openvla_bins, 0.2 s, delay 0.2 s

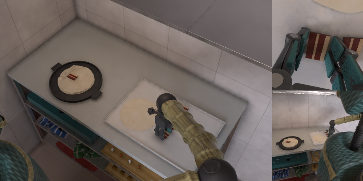R 131 197 1519, 1 62 78, 72 -55 43, 41. Camera 1340, -1 -62 -78

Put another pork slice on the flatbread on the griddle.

128 128 128 128 129 128 68
